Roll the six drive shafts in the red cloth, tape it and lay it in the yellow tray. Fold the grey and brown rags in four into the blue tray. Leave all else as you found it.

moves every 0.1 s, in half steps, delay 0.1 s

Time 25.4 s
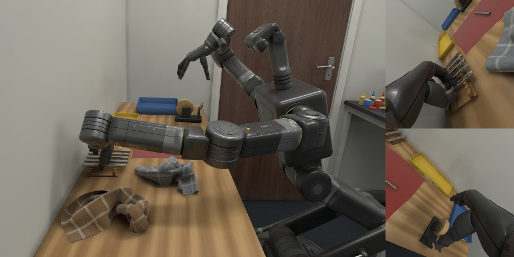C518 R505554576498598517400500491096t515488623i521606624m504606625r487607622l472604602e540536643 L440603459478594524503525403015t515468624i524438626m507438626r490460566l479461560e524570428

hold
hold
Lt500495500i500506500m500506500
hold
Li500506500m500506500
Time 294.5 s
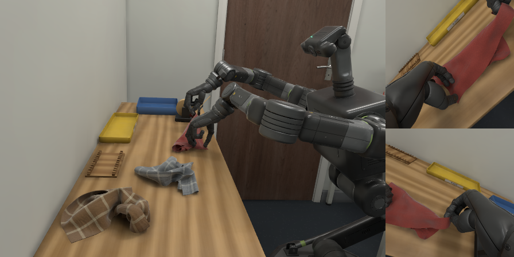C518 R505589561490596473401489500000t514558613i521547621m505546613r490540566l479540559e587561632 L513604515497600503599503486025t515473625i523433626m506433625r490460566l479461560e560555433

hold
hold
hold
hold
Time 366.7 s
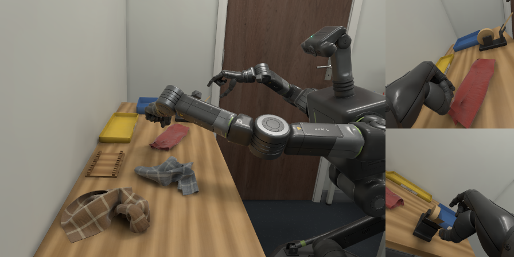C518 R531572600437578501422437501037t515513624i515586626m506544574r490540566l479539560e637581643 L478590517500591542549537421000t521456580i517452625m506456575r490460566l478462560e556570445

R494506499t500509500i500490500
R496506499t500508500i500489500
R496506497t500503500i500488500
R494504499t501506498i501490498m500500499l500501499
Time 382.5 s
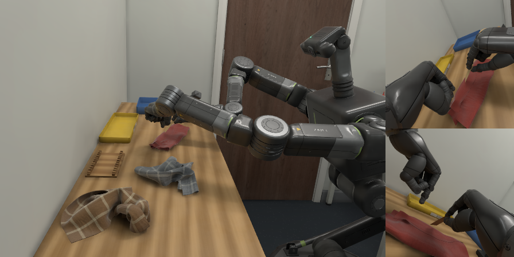C518 R489589534425564519438423516000t515541624i516552625m506545563r490543556l478542551e557546591 L478590517500591542549537421000t521456580i517452625m506456575r490460566l478462560e556570445

hold
hold
hold
R502500500502502500500 L504498501502502500500
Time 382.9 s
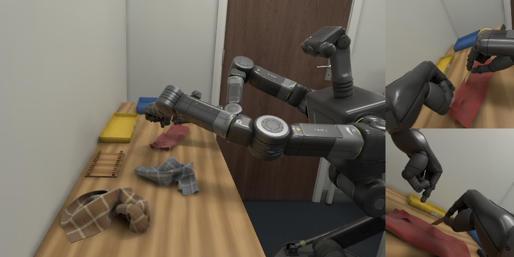C518 R489590534425564519438423516000t515541624i516552625m506545563r490543556l478542551e556545591 L478590517500591542549537421000t521456580i517452625m506456575r490460566l478462560e556570445

R502502500502506502500 L501500504
R498508498501510504500 L500504510502502498500
R498510498501514504500e486504465 L500504512504502499500
R498510498501516504500e487496459 L499504514
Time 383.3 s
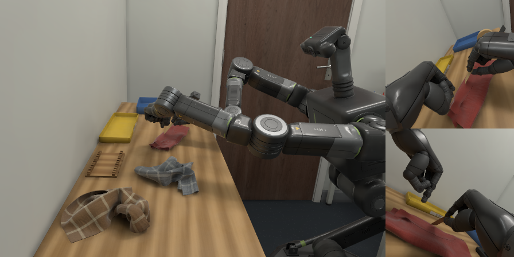C518 R488591534425562523440422518000t515541624i516552625m506545563r490543556l478542551e555546589 L477591518502590544549538421000t521456580i517452625m506456575r490460566l478462560e556571447

R498508498503514507500e488498457 L499504514504502499500e501490537
R498510498503514505500e488504463 L501506514
R498508500501514504500e490502464 L499502514502502500500
R502506498e493502470 L502504513502500500500
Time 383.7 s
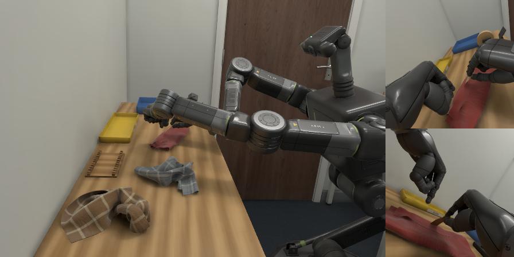C518 R487594534426560532445420523000t515541624i516552625m506545563r490543556l478542551e553546580 L476592521503589546548539421000t521456580i517452625m506456575r490460566l478462560e556569453

R505504497502504502500e496496475 L504504513
R507504497e499492482 L506504509
R507504497e499494482 L506504509
R506504499e501492486 L504502509500500500500
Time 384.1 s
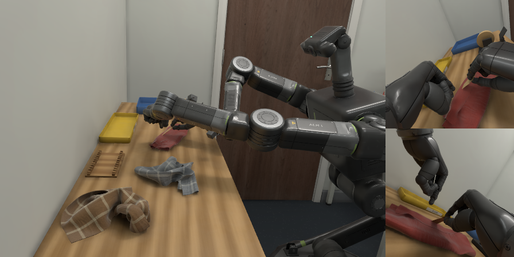C518 R488595534426558535447419524000t515541624i516552625m506545563r490543556l478542551e552545575 L476593524503588547548540422000t521456580i517452625m506456575r490460566l478462560e557569457

R509504498e501492486 L506502511
R509504498 L506504511
R507502497 L506504509
R506504499 L508504510
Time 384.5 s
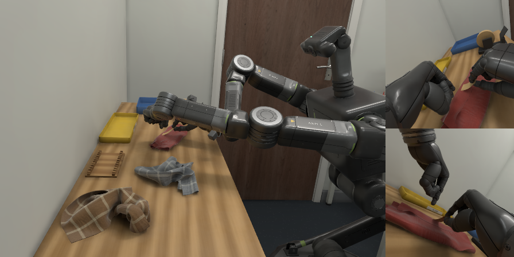C518 R489597534426558534447419524000t515541624i516552625m506545563r490543556l478542551e553543573 L475594527503588547548540422000t521456580i517452625m506456575r490460566l478462560e557569461

R506504499 L506504509
R507502497 L507502507
L509500506
R504498499 Le500498510
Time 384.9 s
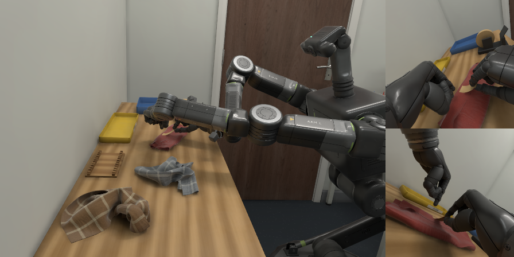C518 R490598534426558535447419524000t515541624i516552625m506545563r490543556l478542551e552543573 L476595529503588547548540422000t521456580i517452625m506456575r490460566l478462560e558568465

hold
hold
hold
hold
hold
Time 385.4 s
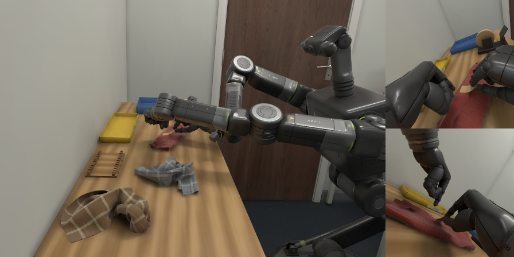C518 R490598534426558535447419524000t515541624i516552625m506545563r490543556l478542551e552543573 L476596529503588547548540422000t521456580i517452625m506456575r490460566l478462560e558568467

R502498498 L508498499e497504493
R504498499 L510498502e495508485
R507498497 L510500500e494512475
R509498498 L512502500e493514470
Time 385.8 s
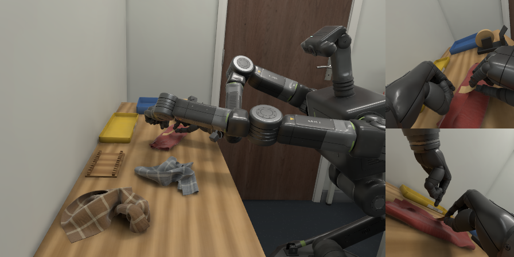C518 R490598534426558535447419524000t515541624i516552625m506545563r490543556l478542551e552543573 L476596530503588546548540421000t521456580i517452625m506456575r490460566l478462560e558568465

R509498498 L514502503e495514473
R509498498 L515502505e498512479
R509500498 L513502504e499510486
R509500498 L513502504e500508490
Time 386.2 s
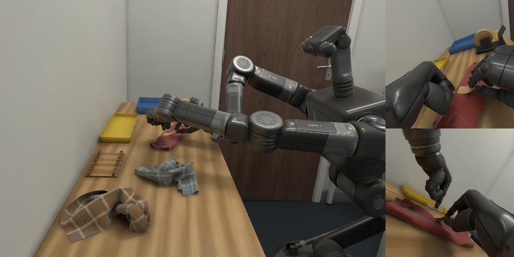C518 R492598533426558535447419524000t515541624i516552625m506545563r490543556l478542551e552544573 L478597531503588547548540422000t521456580i517452625m506456575r490460566l478462560e557571458

R509500498 L513504504e500506490
R509498498e500494488 L513502504e499502492
R509500496e501488482 L514502503e499502492
R509498498e501488482 L512502502e499502494
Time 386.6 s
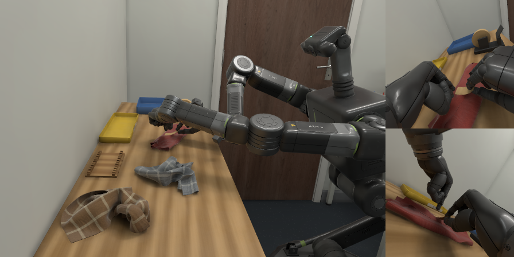C518 R493599533426558534447419524000t515541624i516552625m506545563r490543556l478542551e552543572 L480598532503588546548540422000t521456580i517452625m506456575r490460566l478462560e556572455

R509498498 L511502504
R509500498 L511502506
L509500504
R506498499 L508500501
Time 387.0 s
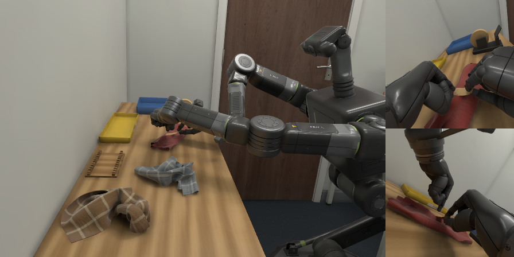C518 R495599533426558535447419524000t515541624i516552625m506545563r490543556l478542551e553541569 L481599533503588547548540422000t521456580i517452625m506456575r490460566l478462560e556572452

L506498499
hold
hold
hold
L504502501
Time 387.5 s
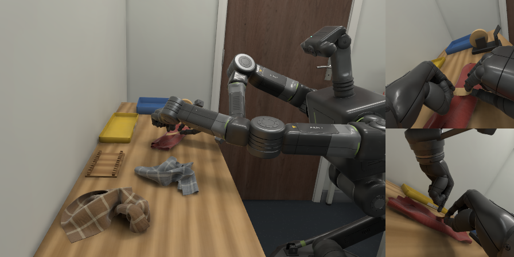C518 R495599533426558535447419524000t515541624i516552625m506545563r490543556l478542551e553541569 L482599533503588547548540422000t521456580i517452625m506456575r490460566l478462560e556572451

L506506499
L506510499
L507512497
L506512499
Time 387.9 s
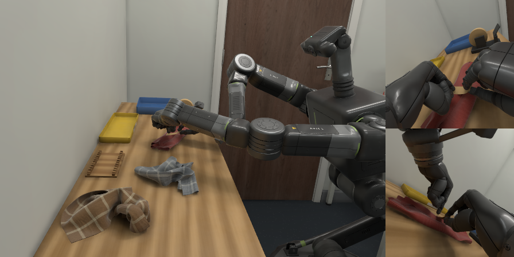C518 R495599533426558535447419524000t515541624i516552625m506545563r490543556l478542551e553541569 L482601533503588547548540422000t521456580i517452625m506456575r490460566l478462560e556573451

L504510499
L504508499
L504506499
L502504498
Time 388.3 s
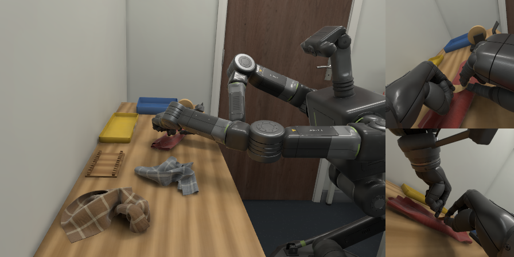C518 R495599533426558535447419524000t515541624i516552625m506545563r490543556l478542551e553541569 L483604533503588547548540422000t521456580i517452625m506456575r490460566l478462560e556575450

L502504498
hold
hold
hold
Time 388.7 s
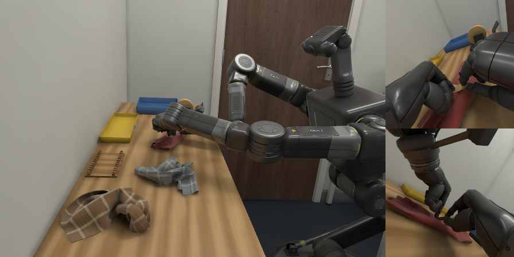C518 R495599533426558535447419524000t515541624i516552625m506545563r490543556l478542551e553541569 L483604533503588547548540422000t521456580i517452624m506456575r490460566l478462560e556576450

Rt502520492i503481492m500500501r499500501
Rt501509496i501492496m500498503r500498503l501499503
Rt500496499i499504499m500499507r500498505l501497505
Rt499492500i497509500r500498508l500498504
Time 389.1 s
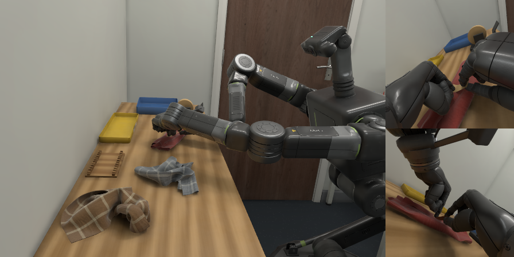C518 R495599533427558535447419524000t515540624i517553625m506544565r490542558l479541553e553541569 L483604533503588547548540422000t521456580i517452625m506456575r490460566l478462560e556576450

Rt501491500i499510500m500500505
Rt500492501i499507501r500500504l500500502
Rt500495500m500500502r500500502
Rm500500502 Li500499500
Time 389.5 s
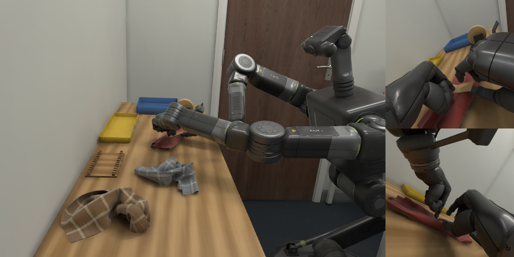C518 R495599533426558535447419524007t515531624i515562625m506543571r490540565l478539557e553541569 L483604533503588547548540422000t521456580i517452625m506456575r490460566l478462560e556576450

Ri500499500m500500502r500500501l500500502
Ri500499500m500500502
Rt500501500 Li500501500
Rl501500501 Li500502499
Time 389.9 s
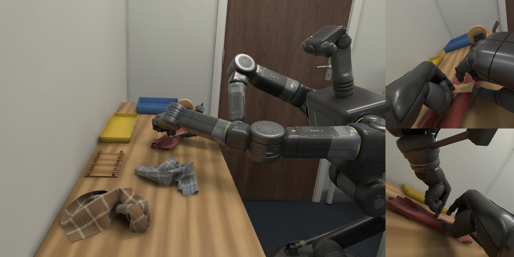C518 R495599533426558535447419524008t515529624i515561626m507543573r490540566l478539559e553541569 L483604533503588547548540422000t521456580i517451625m506456575r490460566l478462560e556576450

Rt500502501 Li500502500
Rt500502501 Li500501500
Rt500502500
hold
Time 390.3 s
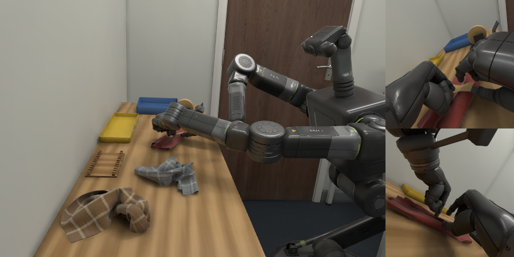C518 R495599533426558535447419524006t515531625i516561626m507543574r490540566l479539559e553541569 L483604533503588547548540422000t521456580i517452625m506456575r490460566l478462560e556576450

hold
hold
hold
R502500498
R504500499 Li500499500
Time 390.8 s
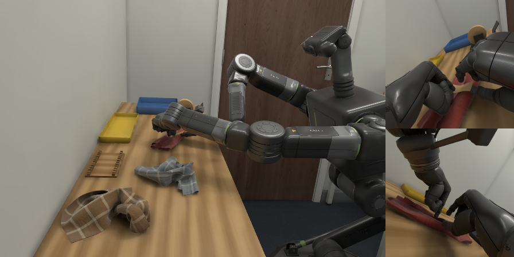C518 R495599533426558535447419524005t515532624i516561626m507543574r490540566l479539559e553541569 L483604533503588547548540422000t521456580i517453624m506456575r490460566l478462560e556576450

R507502497
R509502498
R509502498
R509500498
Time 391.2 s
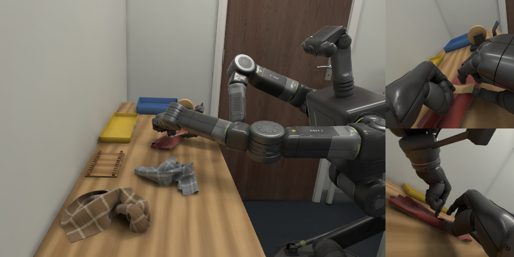C518 R496600532426558534447419524005t515532624i516561626m507543574r490540566l479539559e553542569 L483604533503588547548540422000t521456580i518454624m506456575r490460566l478462560e556576450

R509500496 Li499497501
R511500496
R511498496 Li499497501
R511498498 Li499497501
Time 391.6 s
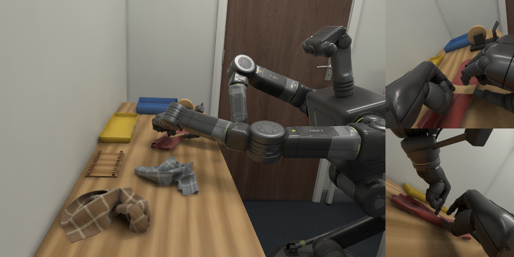C518 R498600532426558535447419524005t515532624i516561626m507543574r490540566l479539559e552542568 L483604533503588547548540422000t521456580i517453624m506456575r490460566l478462560e556576450

R509498498
R509498498
R509498496
R511498496 Li500501500
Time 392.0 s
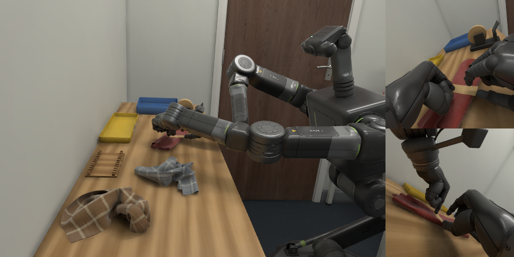C518 R499601531426558535447419524005t515532624i516561626m507543574r490540566l479539559e552542568 L482604533503588547548540422000t521456580i517450625m506456575r490460566l478462560e556576450

R509498498
R506498499
R504498499
Li500501500
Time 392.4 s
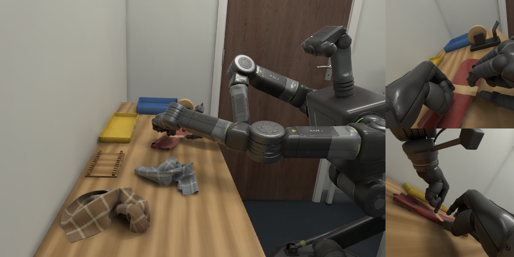C518 R501601531426558535447419524005t515532624i516561626m507543574r490540566l479539559e552542567 L482604533503588547548540422000t521456580i517451625m506456575r490460566l478462560e556576450

hold
Li500502499
hold
hold
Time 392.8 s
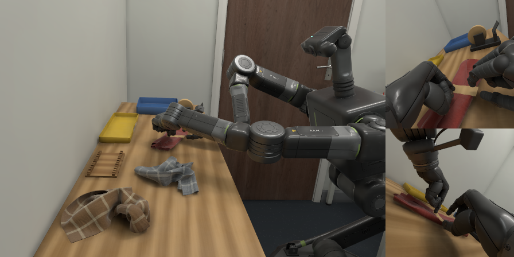C518 R501601531426558535447419524005t515532624i516561626m507543574r490540566l479539559e552542567 L483604533503588547548540422000t521456580i517453624m506456575r490460566l478462560e556576450

hold
Li500499500
hold
hold
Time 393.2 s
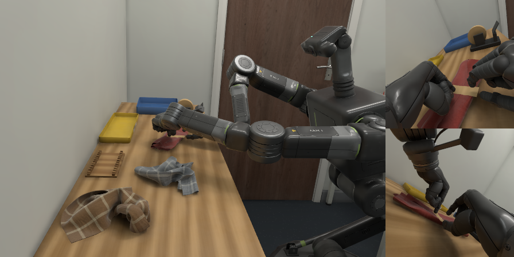C518 R501601531426558535447419524005t515532624i516561626m507543574r490540566l479539559e552542567 L483604533503588547548540422000t521456580i518454624m506456575r490460566l478462560e556576450

hold
hold
hold
hold
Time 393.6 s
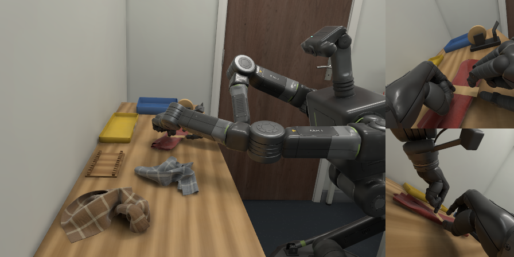C518 R501601531426558535447419524005t515532624i516561626m507543574r490540566l479539559e552542567 L483604533503588547548540422000t521456580i518454624m506456575r490460566l478462560e556576450

R502492498498500498500
R506488499497498493500
R511480498494496487500 Li499498501
R510474500491494482500
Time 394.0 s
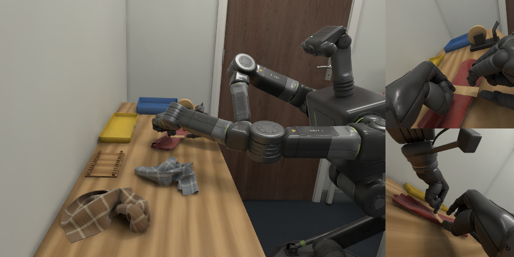C518 R501599531428561533444421525005t515532624i516561626m507543574r490540566l479539559e553541568 L483604533503588547548540422000t521456580i518454624m506456575r490460566l478462560e556576450

R506470509490492478500 Li499497501
R503470519490492476500 Li499497501
R498472532491492474500 Li499497501
R492476541491492472500
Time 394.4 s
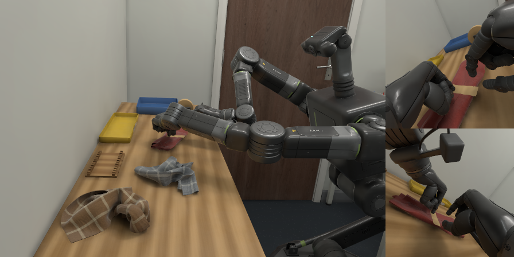C518 R502594533438574525431433527005t515532624i516561626m507543574r490540566l479539559e557535579 L483604533503588547548540422000t521456580i517452625m506456575r490460566l478462560e556576450

R489478547489492472500
R489476549489492472500
R489476549489492472500 Li499500500
R487480548491492470500 Li500501500
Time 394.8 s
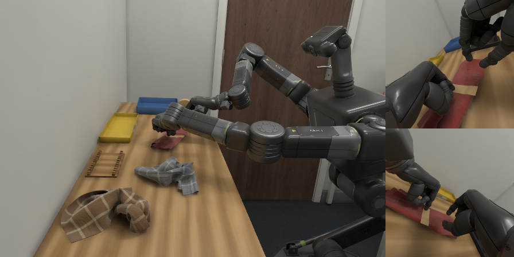C518 R501590542453587516417451527005t515532624i516561626m507543574r490540566l479539559e566531596 L482604533503588547548540422000t521456580i517450625m506456575r490460566l478462560e556576450

R484484544491492470500
R483486540489492472500e522520545
R480492533489492472500e510532536
R478500531491494472500 Li500501499
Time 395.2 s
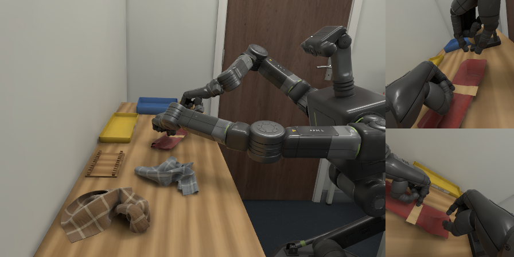C518 R498588551473596507407472524005t515532624i516561626m507543574r490540566l479539559e573533608 L482604533503588547548540422000t521456580i517451625m506456575r490460566l478462560e556576450

R478502529493494472500
R482498523493494474500 Li500501500
R487498516493496480500 Li500504499
R492500511496498487500 Li501505499
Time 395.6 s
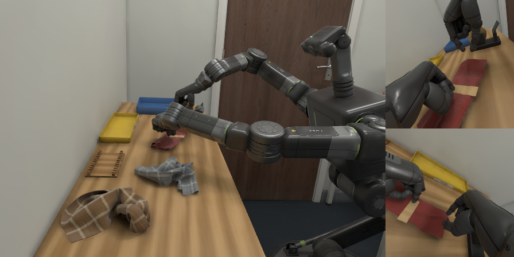C518 R494589556492600500403492521005t515532624i516561626m507543574r490540566l479539559e573537612 L482604533503588547548540422000t521456580i517451625m506456575r490460566l478462560e556576450

R497500506 Li500502499
hold
hold
hold
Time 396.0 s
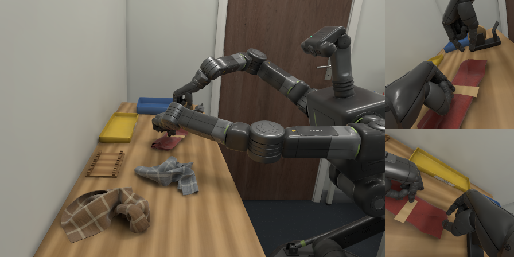C518 R493589558496600499402496521005t515532624i516561626m507543574r490540566l479539559e573538612 L483604534503588547548540422000t521456580i518454624m506456575r490460566l478462560e556576450

hold
hold
hold
hold
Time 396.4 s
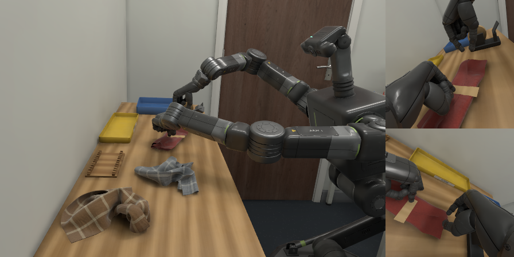C518 R493589558496600499402496521005t515532624i516561626m507543574r490540566l479539559e573538612 L483604534503588547548540422000t521456580i518455624m506456575r490460566l478462560e556576450

L503500496
L503494496i499498501
L505490497
R502496498 L507486497
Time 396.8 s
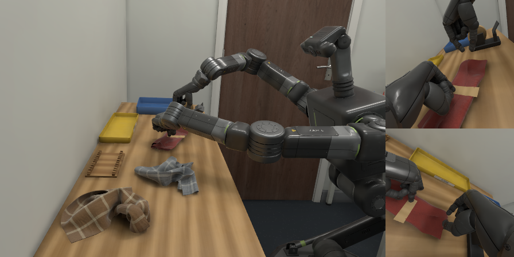C518 R493589558496600499402496521005t515532624i516561626m507543574r490540566l479539559e573538612 L483604533503588547548540422000t521456580i518454624m506456575r490460566l478462560e556576450

L513486496
L519492495
L519500495
L513504494
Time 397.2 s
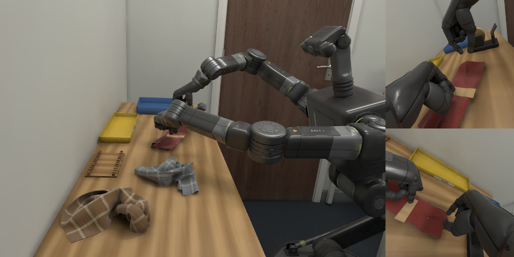C518 R493589558496600499402496521005t515532624i516561626m507543574r490540566l479539559e573537612 L485602533503588546548540422000t521456580i517453624m506456575r490460566l478462560e556575447

L509506498
L505508497
L502508498
L502504498
